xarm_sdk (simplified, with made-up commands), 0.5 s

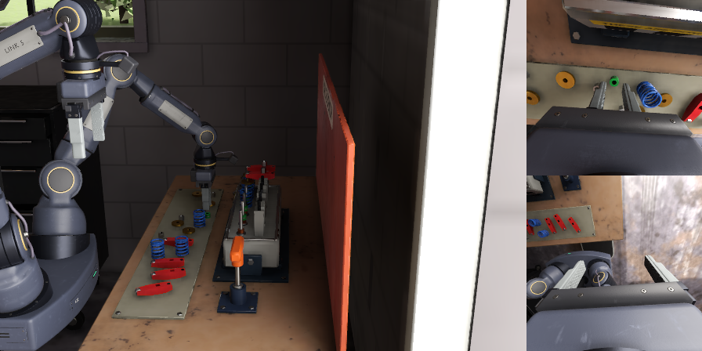R 309 -275 437, 0 0 -100, 0 -100 0, 110. L 425 435 45, 0 0 -100, -1 -100 0, 29. Base. Camera 672 -1368 738, -4 95 -32, 100 4 -1
right.set_servo_cartesian([308.7, -274.8, 436.9, 179.9, 0.1, 0.0])
right.set_gripper_position(850)
left.set_servo_cartesian([425.1, 434.5, 45.2, 179.9, -0.1, -0.4])
left.set_gripper_position(227)
base.move(0.0, 0.0, 0.0)

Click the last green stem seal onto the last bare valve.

right.set_servo_cartesian([308.8, -274.8, 437.0, 180.0, 0.1, 0.0])
left.set_servo_cartesian([425.3, 434.0, 20.7, 179.9, 0.0, -0.4])
